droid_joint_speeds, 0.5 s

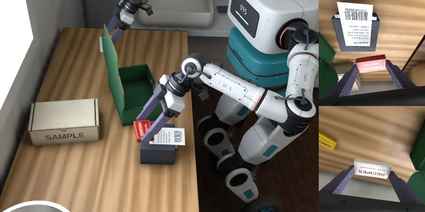R joints 103 51 -105 104 -113 70 -112, 592 -267 116, 53 -9 -85, 16 99 0, 99. L joints 80 58 -69 104 68 -77 38, 589 292 148, 53 -5 -84, 10 99 0, 79. Torso joints 300. Base. Camera 829 1148 1024, -24 -71 -66, -96 29 3

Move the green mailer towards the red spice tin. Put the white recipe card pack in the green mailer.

[-0.05, -0.55, 0.10, 0.09, -0.05, 0.20, 0.43, 0.27, -0.02, -0.32, -0.10, 0.48, -0.30, -0.35, 0.87, 0.42, -0.003, 0.000, 0.000, 0.000]
